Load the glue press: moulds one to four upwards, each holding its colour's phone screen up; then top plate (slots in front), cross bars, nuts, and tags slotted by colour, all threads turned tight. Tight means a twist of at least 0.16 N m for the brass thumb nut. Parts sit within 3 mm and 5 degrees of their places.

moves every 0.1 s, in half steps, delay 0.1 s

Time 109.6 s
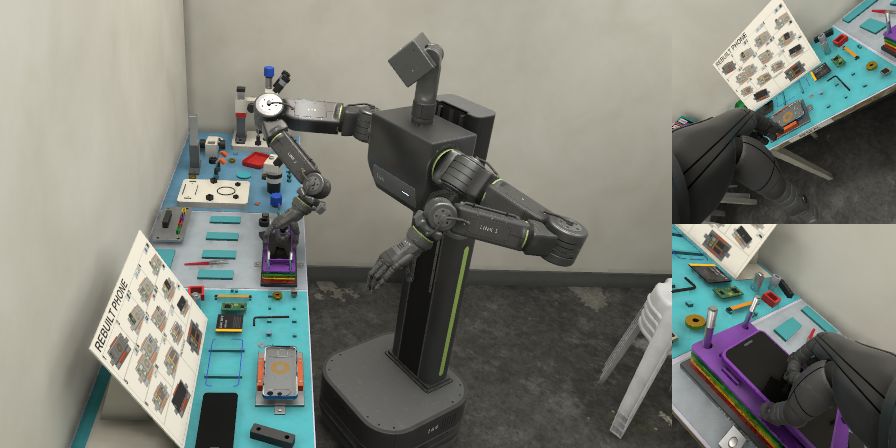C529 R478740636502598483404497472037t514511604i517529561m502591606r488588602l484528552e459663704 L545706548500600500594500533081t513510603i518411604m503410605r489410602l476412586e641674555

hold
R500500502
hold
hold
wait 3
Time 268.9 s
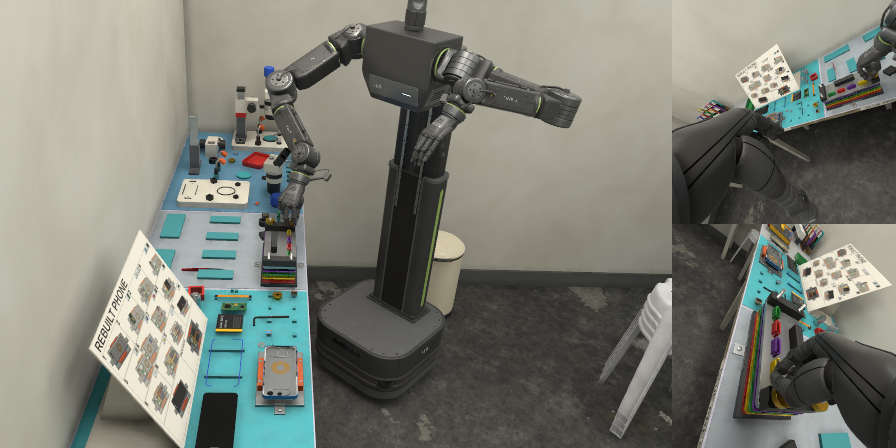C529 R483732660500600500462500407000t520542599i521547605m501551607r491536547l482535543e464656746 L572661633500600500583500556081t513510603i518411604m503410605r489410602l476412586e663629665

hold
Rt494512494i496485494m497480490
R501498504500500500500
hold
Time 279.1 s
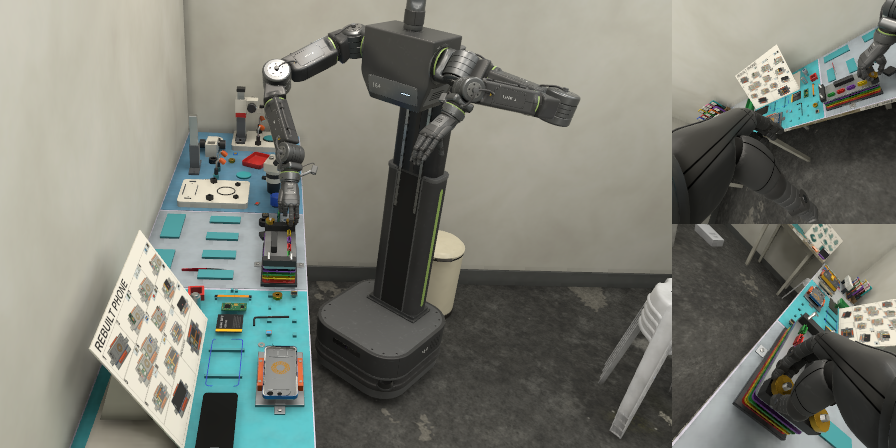C529 R482732662500600501509501400017t508524604i520549604m505557605r491536547l482535543e461647745 L572661634500600500583500556081t513510603i518411604m503410605r489410602l476412586e663629665

hold
R500498502500500500500
R497498503t500517493i499493497m500484493
Rt494506499i499491497m500487496
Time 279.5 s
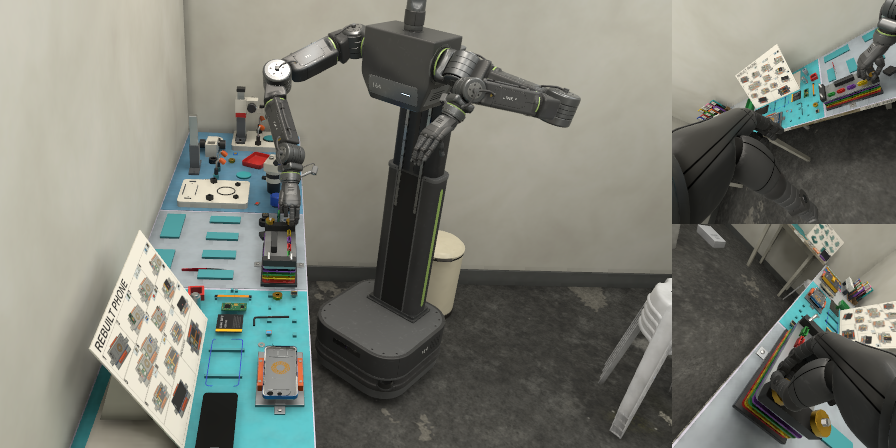C529 R483732661500600501510501401000t522542597i518547603m505554604r491536547l482535543e461647744 L572661634500600500583500556081t513510603i518411604m503410605r489410602l476412586e663630665

Rt494507498
Rt494508497i499490496m499487495
Rt494509496i499488496m499486494
Rm499485494
Rt496506496i498489496m499486494
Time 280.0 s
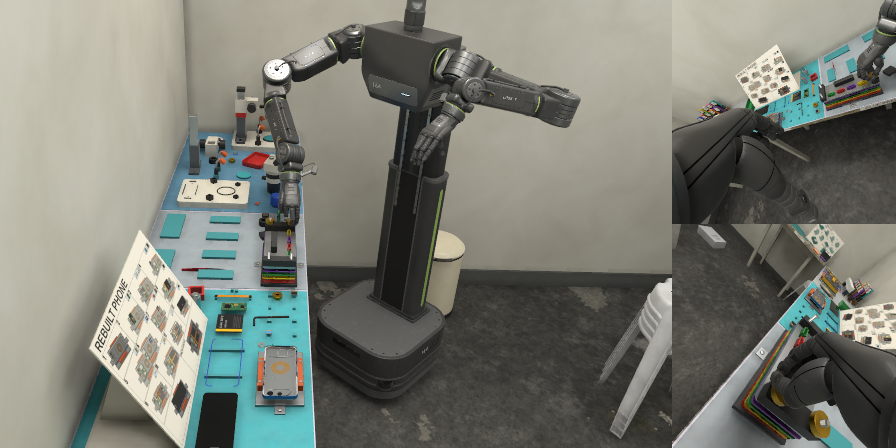C529 R483732661500600500510500401000t522543598i519548604m506553605r491536547l482535543e461647744 L572661634500600500583500556081t513510603i518411604m503410605r489410602l476412586e663630665

R494500508500502500500t494494501i499499499m499495497r500500501l500500502
R494502508500504500500t491478505i501513501m500507499r500499504l500499503
Rt491470505i501515501m500513500r500498504l501498506
R494500510t489466506i501516501m499514501r500498506l500499503
Rt488467504m499507501
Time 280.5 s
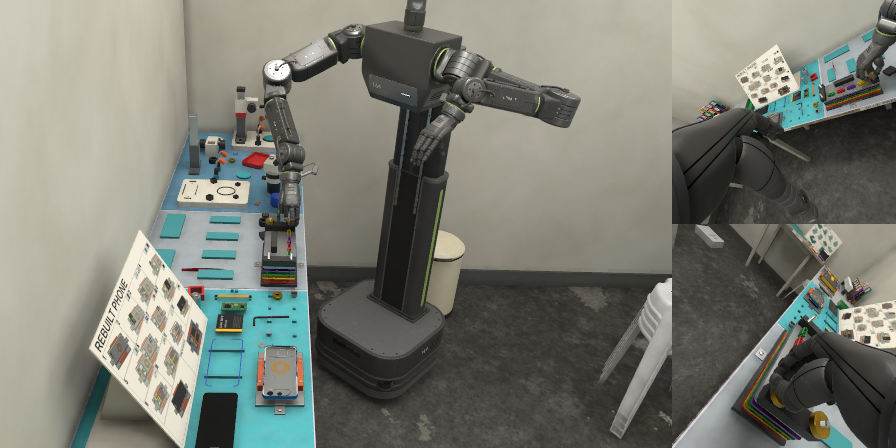C529 R483732661501600500509500400002t522540598i519554605m506556604r491536550l482534545e461647744 L572661634500600500583500556081t513510603i518411604m503410605r489410602l476412586e663630665

Rt493484501r500499503l500500501
Rt500499500r500500502
Rt502507501
Rl501500501
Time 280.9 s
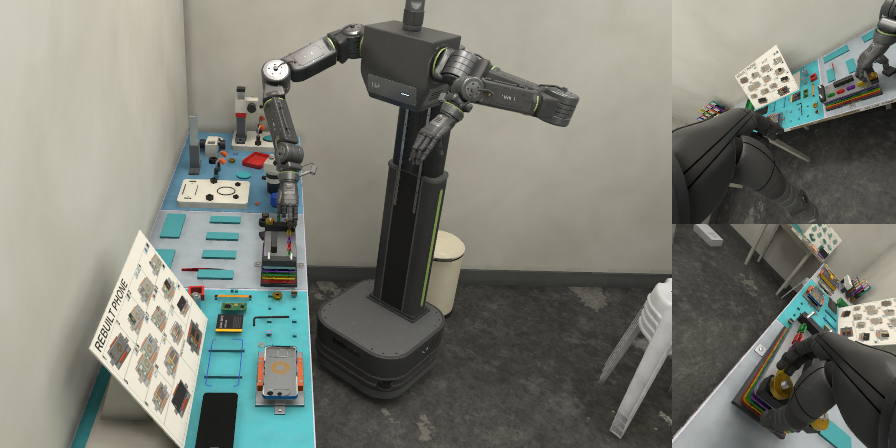C529 R482732662501600500508500400047t510506604i520566606m505566605r491534555l482533548e461647745 L571661634500600500583500556081t513510603i518411604m503410605r489410602l476412586e663630665

R501488504
R499462504l500500501
R496428509l500500501
R491396525500504500500
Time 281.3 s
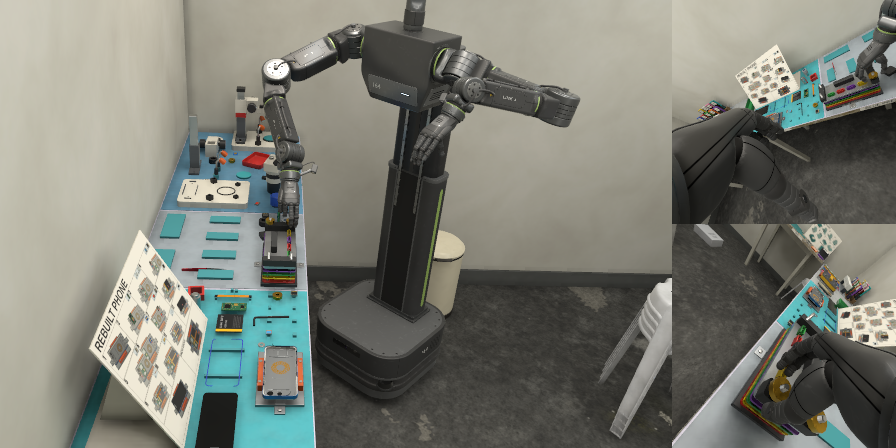C529 R482730662500600500508500400041t512513605i520566606m505566606r491534556l482533549e460646745 L572661634500600500583500556081t513510603i518411604m503410605r489410602l476412586e663630665

R482386547500508500500e452428560
R467400581500512500500e450436585
R453430611500516500500
R446462631502520500500
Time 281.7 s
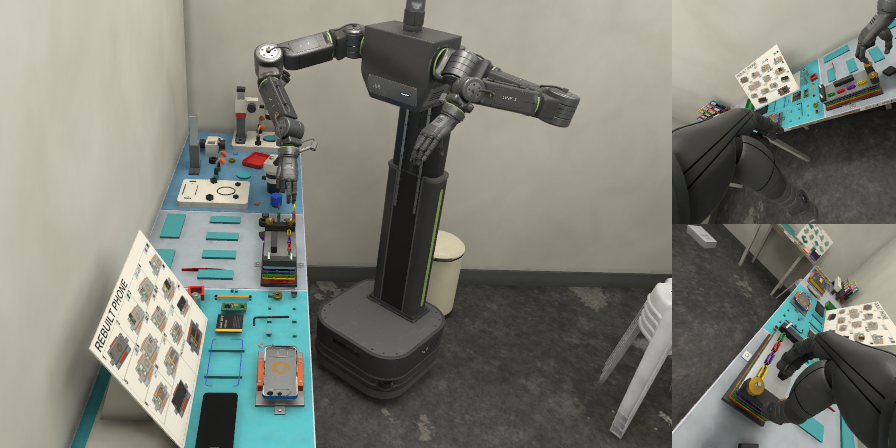C529 R479712669500600500504500400041t512513605i520566606m505566606r491534556l482533550e452635755 L572661634500600500583500556081t513510603i518411604m503410605r489410602l476412586e663630665

R441484638502522498500
R440496641502524498500
R440500641502522500500e498486644
R440500643502522500500e510482643
